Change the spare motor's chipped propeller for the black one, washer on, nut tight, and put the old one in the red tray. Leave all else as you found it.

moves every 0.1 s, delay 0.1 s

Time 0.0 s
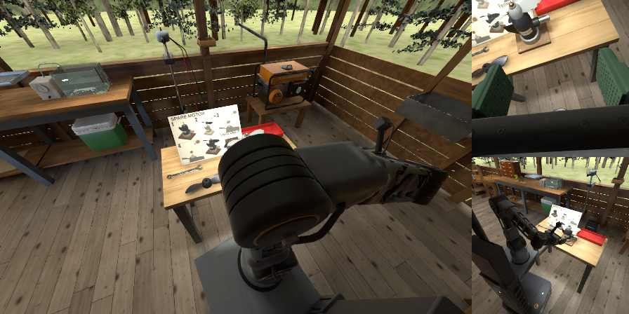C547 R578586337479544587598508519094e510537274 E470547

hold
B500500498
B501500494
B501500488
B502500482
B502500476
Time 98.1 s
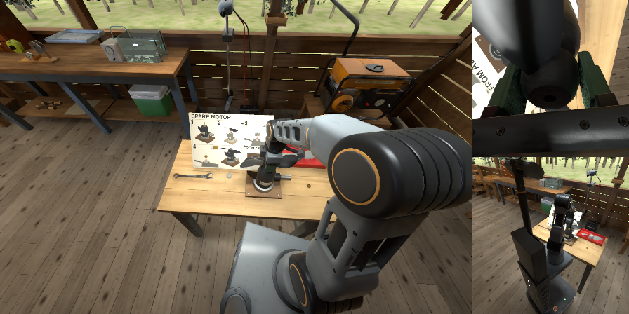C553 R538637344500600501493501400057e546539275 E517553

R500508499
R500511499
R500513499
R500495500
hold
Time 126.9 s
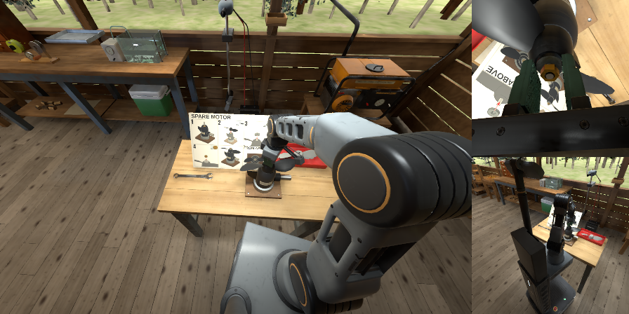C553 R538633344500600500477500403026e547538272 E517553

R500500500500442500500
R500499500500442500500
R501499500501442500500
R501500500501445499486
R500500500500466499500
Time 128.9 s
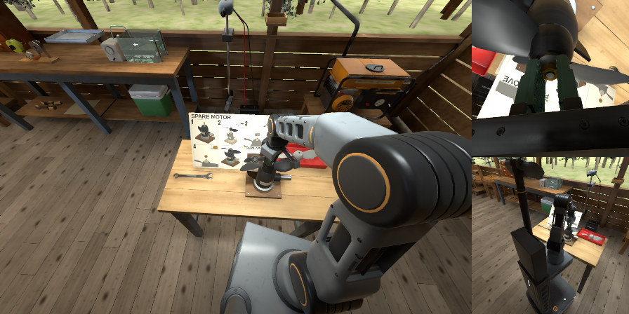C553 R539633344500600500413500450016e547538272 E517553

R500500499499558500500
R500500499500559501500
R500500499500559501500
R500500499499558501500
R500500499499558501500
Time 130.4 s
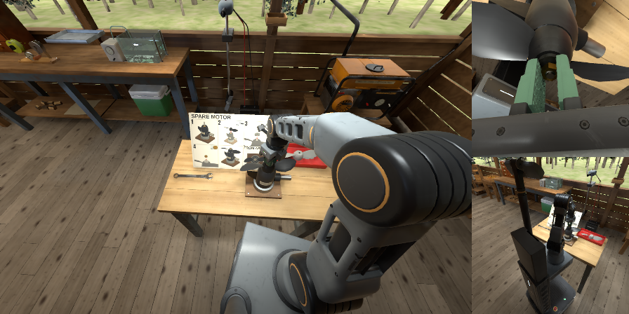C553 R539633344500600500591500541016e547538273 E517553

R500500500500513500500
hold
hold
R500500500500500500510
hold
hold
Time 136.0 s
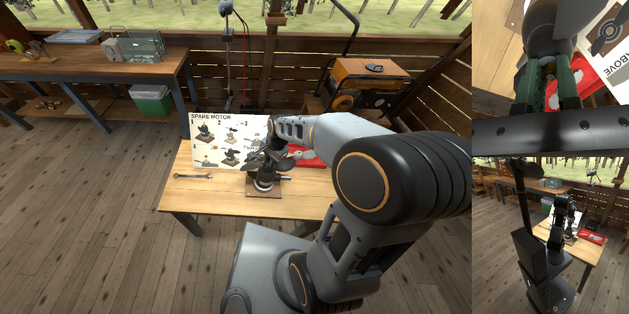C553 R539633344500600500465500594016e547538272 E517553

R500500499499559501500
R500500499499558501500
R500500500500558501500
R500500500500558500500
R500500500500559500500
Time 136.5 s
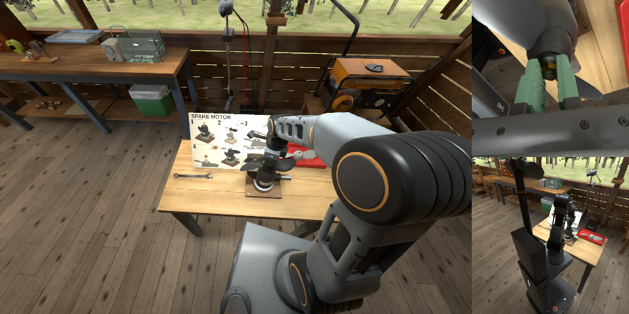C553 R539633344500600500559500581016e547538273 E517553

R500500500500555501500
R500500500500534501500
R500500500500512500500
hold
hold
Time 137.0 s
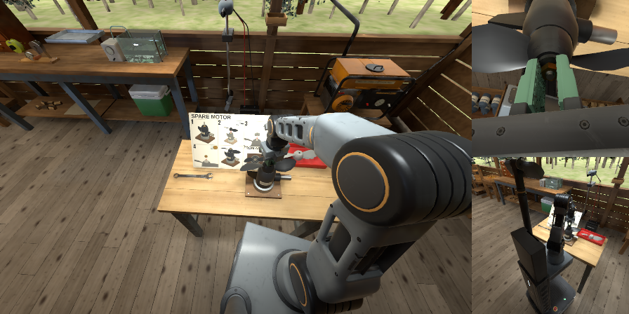C553 R539633344500600500595500530016e547538272 E517553

R500500500500500500510
hold
hold
hold
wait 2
R500500500500496500500
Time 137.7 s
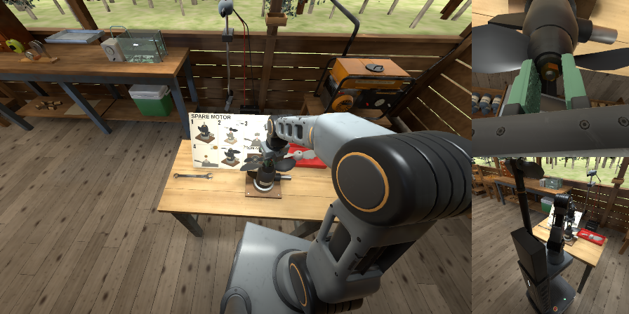C553 R539633344500600500595500530026e547538272 E517553

R500500500500476500500
R500500500500454500500
R500500500500444499500
R500500500500442499500
R500500500500441500500
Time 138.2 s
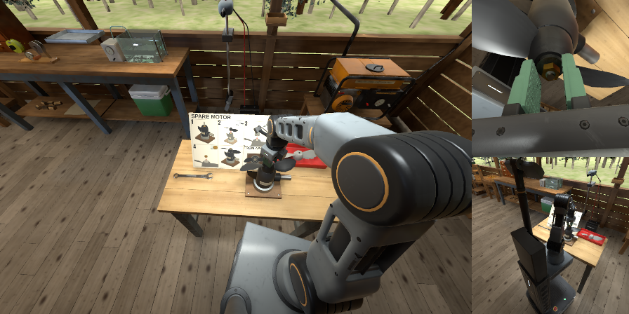C553 R538633344500600500556500583026e547538273 E517553

R500500500500441500500
R501500500500441500500
R500499500500442499500
R500499500501442499500
R500500500500442500500
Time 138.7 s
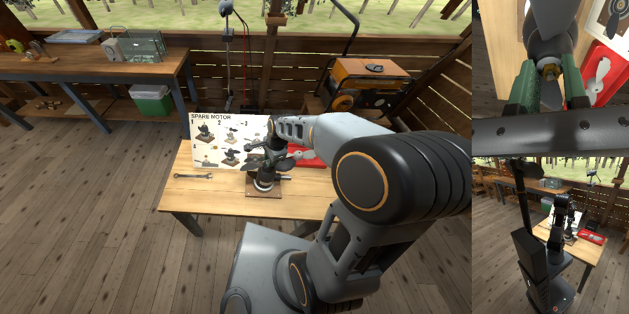C553 R538633344500600500443500582026e547538272 E517553

R500500500500441500500
R500500500500441500500
R500500500500442499500
R500500500500442499500
R500500500500442500500
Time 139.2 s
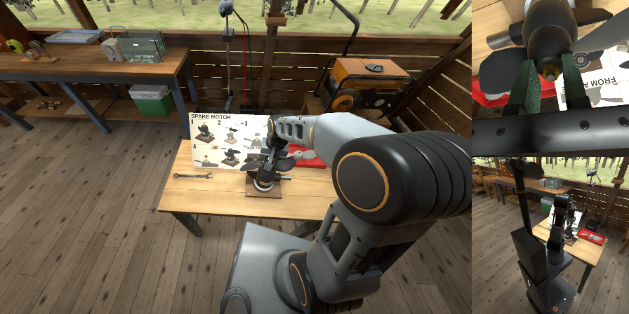C553 R538633344500600500401500487026e547538273 E517553

R500500500500441500500
R501500500501441500500
R500500500501442499500
R500500500500442499500
R500500500500441499500
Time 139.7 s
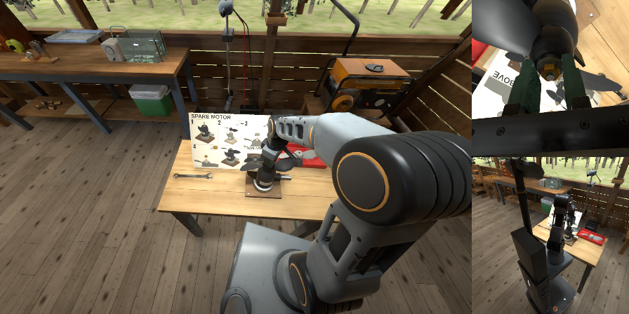C553 R538633344500600500456500410026e547538273 E517553

R500500500500441500500
R500500500500442500500
R500500500500442500500
R500500500501445499486
R500500500501465500500
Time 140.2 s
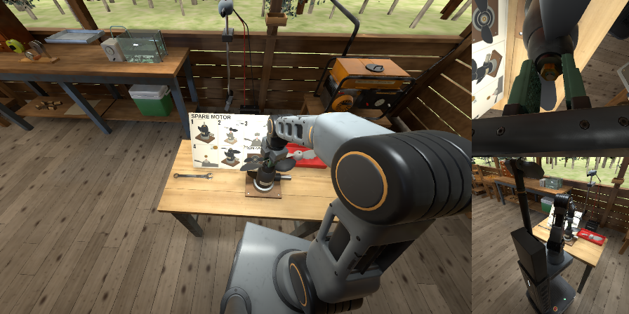C553 R538633344500600500566500425026e547538273 E517553

R500500500500488500500
hold
hold
hold
R500500500500504500500
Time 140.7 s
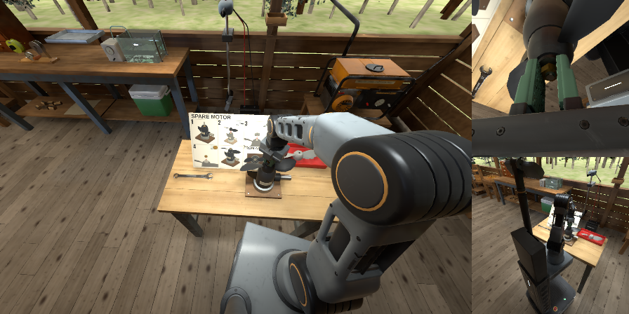C553 R538633344500600500574500433016e547538273 E517553

R500500500500524500495
R500500500500546500500
R500500500500556501500
R500500500500558501500
R500500500500559501500
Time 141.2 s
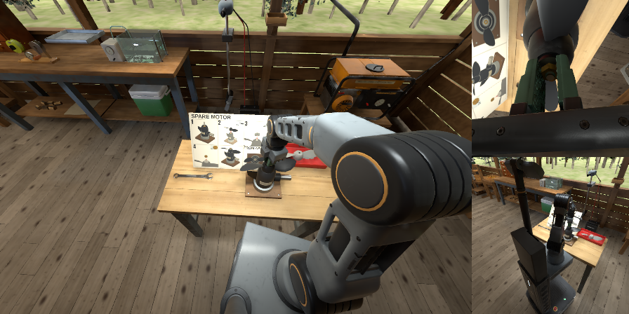C553 R539633344500600500505500400016e547538273 E517553

R500500499500558501500
R500500499499558501500
R500500499499559501500
R500500500499559501500
R500500500499559501500
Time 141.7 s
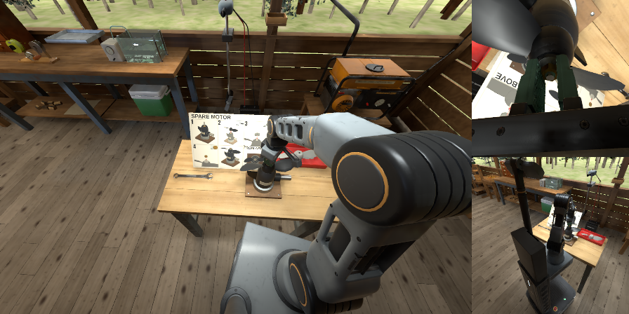C553 R539633344500600500420500441016e547538273 E517553

R500500500500558501500
R500500500500558500500
R500500500500558501500
R500500499500558501500
R500500500500559501500
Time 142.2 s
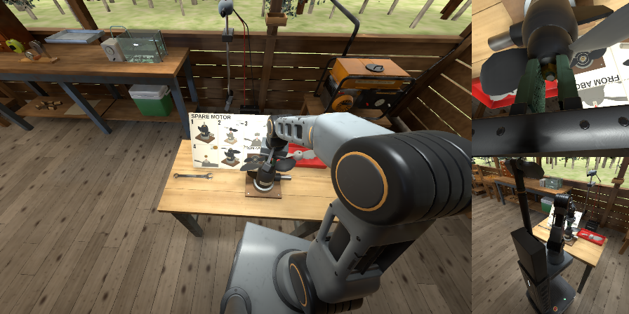C553 R539633344500600500416500553016e547538273 E517553

R500500500499558501500
R500500500499558501500
R500500500500559501500
R500500500500559500500
R500500500500559500500
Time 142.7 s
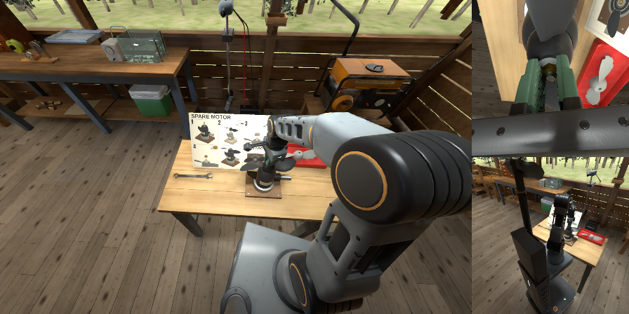C553 R539633344500600500498500600016e547538273 E517553

R500500499500558501500
R500500500500558501500
R500500500500559501500
R500500500500555500500
R500500500500534500500
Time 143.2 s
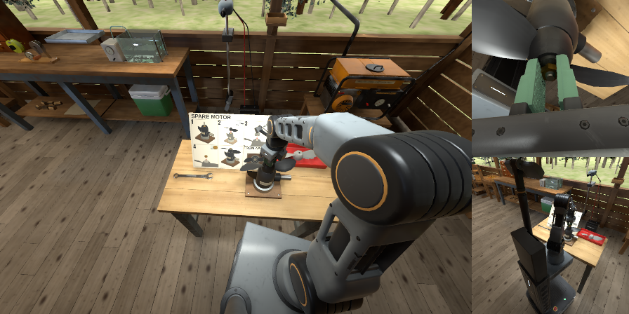C553 R539633344500600500592500540016e547538273 E517553

R500500499500512500500
hold
hold
R500500500499500500510
hold
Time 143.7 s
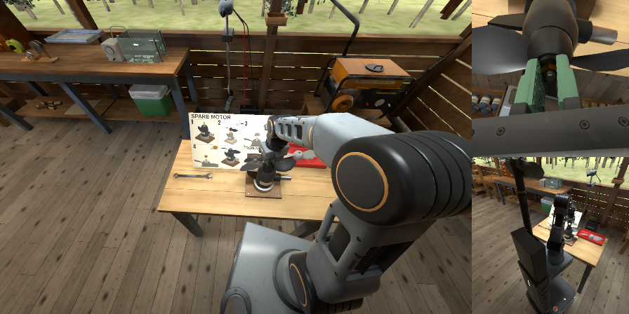C553 R538633344500600500595500530016e546538273 E517553

hold
hold
hold
hold
R500499500500496500500
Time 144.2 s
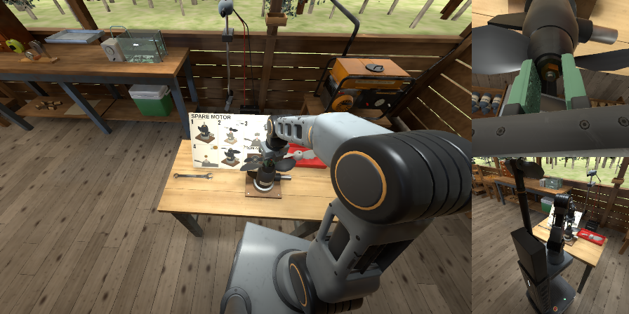C553 R538634344500600500595500531026e546538273 E517553

R500499500501476500500
R500500500501454500500
R500500499500443500500
R501500500500441500500
R501500500500441499500
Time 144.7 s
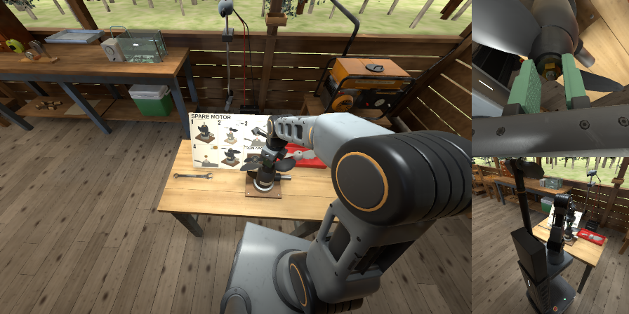C553 R539633344500600500546500589026e547538273 E517553

R500500500500442499500
R499500500500442500500
R500500500500442500500
R501500500500442500500
R500500500500441499500
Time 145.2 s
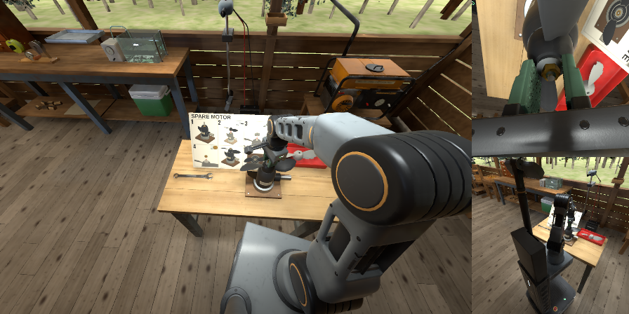C553 R539633344500600500434500575026e547538273 E517553

R500500500501441499500
R500500500500442500500
R500500500500442500500
R500500500500441500500
R500500500500441499500
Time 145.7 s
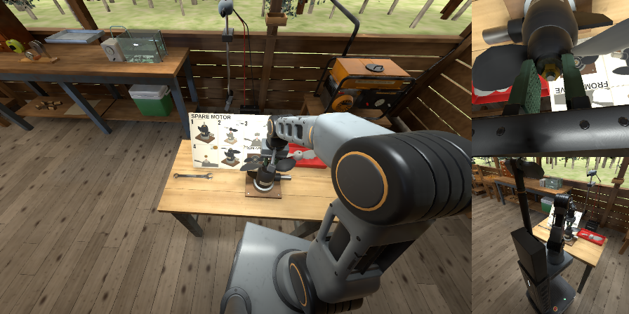C553 R538633344500600500401500487026e547538273 E517553

R500500500501442499500
R500500500500442500500
R500500500500441500500
R500500500500441499500
R500500500501442499500
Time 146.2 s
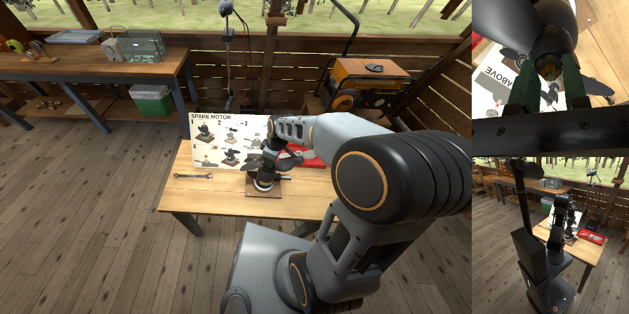C553 R538633344500600500466500406026e547538273 E517553

R500500500501442500500
R501500500500441500500
R501500500500441499500
R500500500500446499486
R500500500500466500500
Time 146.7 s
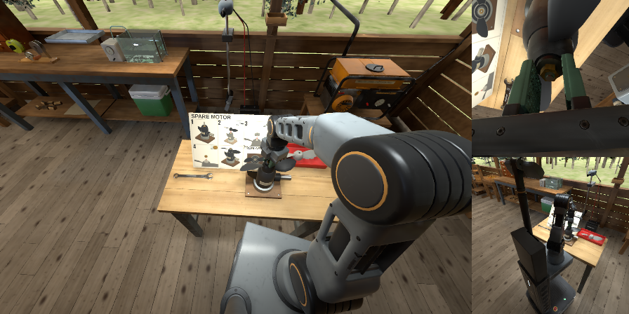C553 R539633344500600500566500425026e547538273 E517553

hold
R500499500
hold
hold
R500499499500500500495
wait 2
R500499499500522500500
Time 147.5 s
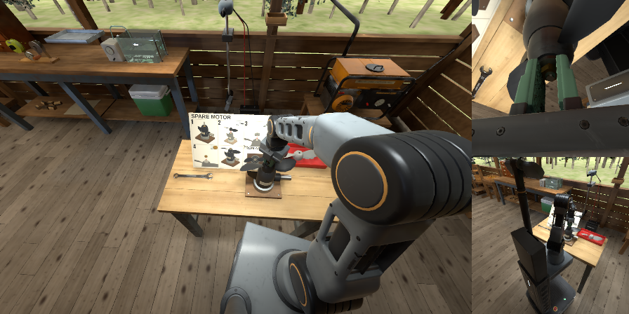C553 R539634344500600500571500430016e547538273 E517553

R500499499500544500500
R500500499500553500500
R500500500500554501500
R500500500500554501500
R500500500499553501500
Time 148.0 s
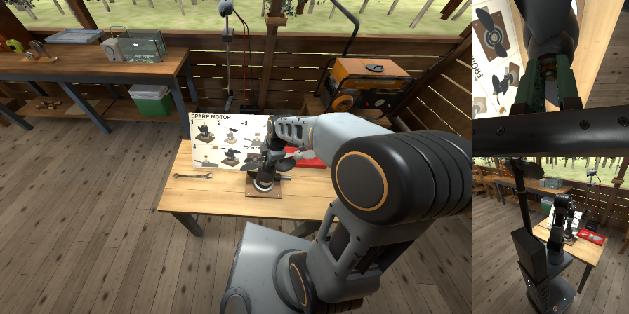C553 R539634344500600500481500402016e547538273 E517553

R500500500499553501500
R500500500500553501500
R500500500500554500500
R500500500499554500500
R500500500500553501500
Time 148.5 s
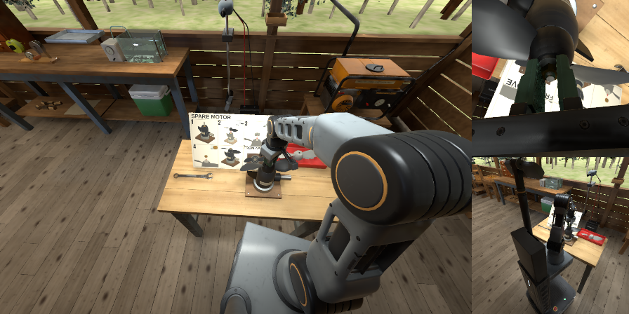C553 R539634344500600500407500462016e547538273 E517553

R500500500500553501500
R500500500500554501500
R500500500500552501500
R500499500500543501500
R500499500500534501500
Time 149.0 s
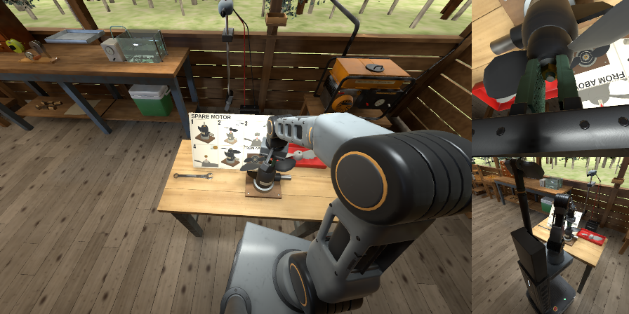C553 R539634344500600500410500543016e547538273 E517553

R500499500500529501500
R500499500500528500500
R500499500500528500500
R500499500500528501500
R500500500500494500500
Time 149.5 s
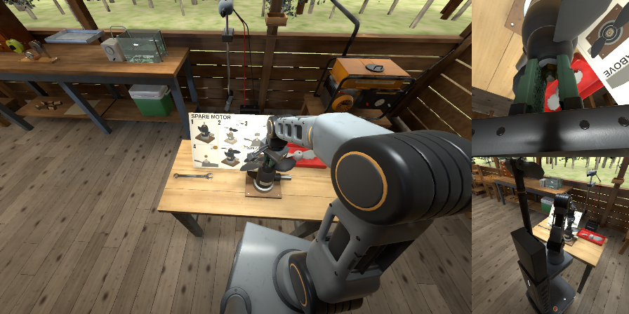C553 R538634344500600500444500583018e547538273 E517553

hold
hold
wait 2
R500500500500500500515
hold
hold
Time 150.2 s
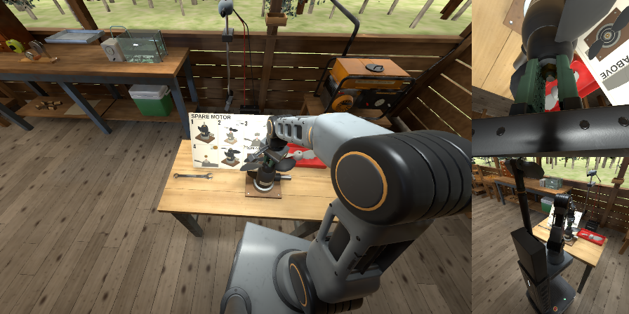C553 R538634344500600500432500573020e546538273 E517553

hold
hold
hold
R500498500500500500505
R500492500
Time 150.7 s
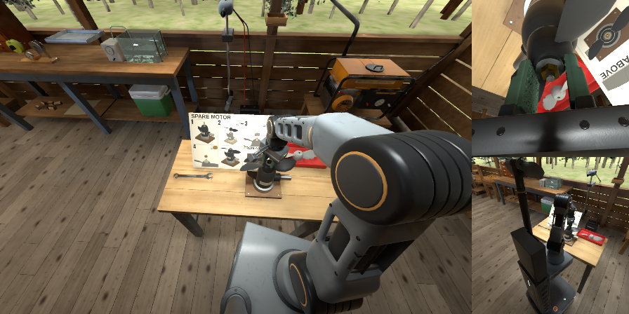C553 R538633344500600500432500573036e547538273 E517553

R500485500500500500503
R500482500
R500484500
hold
R500498500
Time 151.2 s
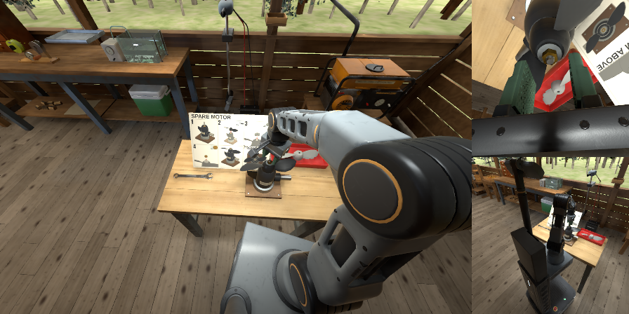C553 R538626344500600500432500573039e547537269 E517553

hold
hold
R492494503505503507500
R481489508510505515500
R468488511514507522500
R457490514514507528500
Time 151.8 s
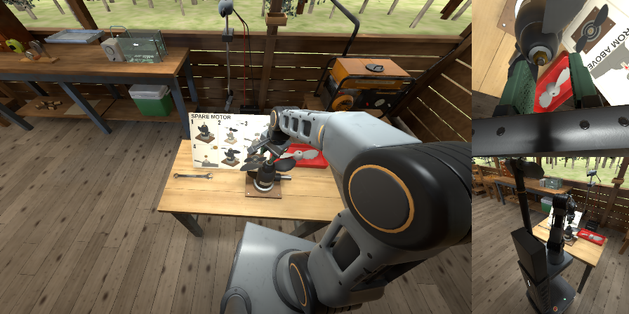C553 R533623346486598511437483576039e548536265 E517553

R450493516511507531500
R447496516508507532503
R444500515503507531500
R442502514498506528500
R440506513493505523500
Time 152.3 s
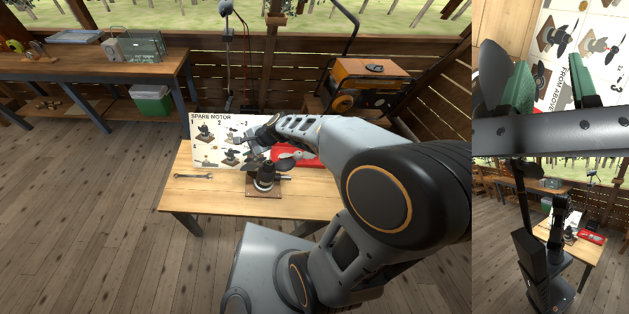C553 R505621355441575529469445577042e545538272 E517553

R441511511489505516500
R442515508487505511500
R443519506485504507500
R445524505484504502500
R447528504484505497500
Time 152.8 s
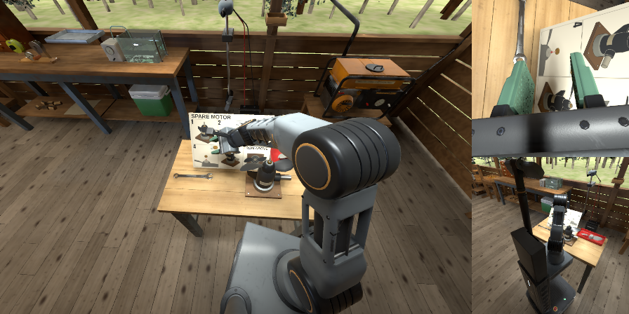C553 R474629360427565520488459590042e533547288 E517553

R453531501484506490500
R461533499485506484500
R468535498488506479500
R473538497490507476500
R477542496491508473500
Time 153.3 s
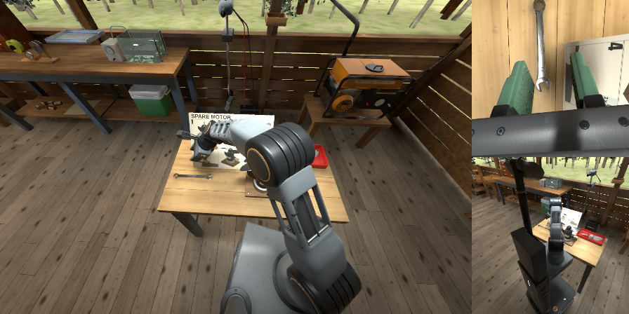C553 R453646361449586507491487599042e515562297 E517553

R480548496493508470500
R486551497495508472500
R493549498497507477500
R498538498499505484500
R499526499500503491500
